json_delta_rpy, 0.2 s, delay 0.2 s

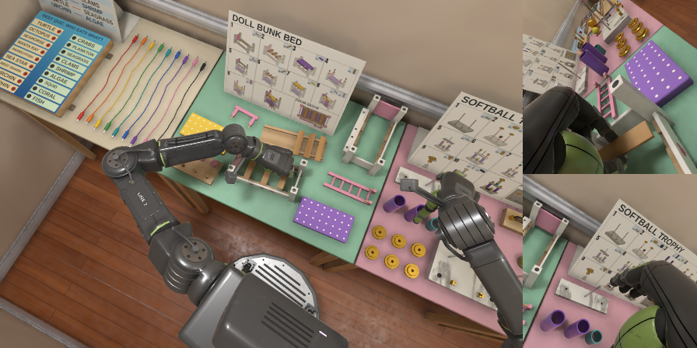R 477 -129 1090, 0 0 -100, 100 0 0, 96, tips 15 -12 123, 21 106 124, 4 106 125, -13 107 122, -28 104 102. L 407 202 837, 20 -21 -96, -24 94 -25, 7, tips 16 -31 124, 16 -61 125, 7 -45 63, -10 -42 56, -22 -42 51. Base. Camera 108 64 1829, 24 19 -95, 59 -80 -1

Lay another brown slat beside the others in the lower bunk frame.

{"left": {"grip": 0.00}}
